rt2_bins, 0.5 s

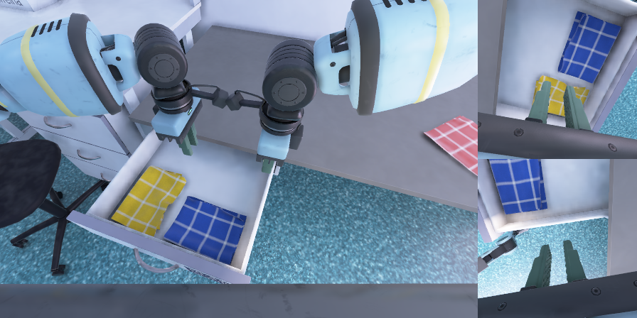R 457 -63 890, 1 3 -100, 97 -24 0, 19. L 506 112 889, -1 -3 -100, -96 26 0, 20. Base. Head 0 54. Camera 199 1 1265, 58 0 -81, 0 -100 0

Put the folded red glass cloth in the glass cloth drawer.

0 128 128 128 128 128 128 211 128 128 128 128 128 128 208 126 84 123 128 128
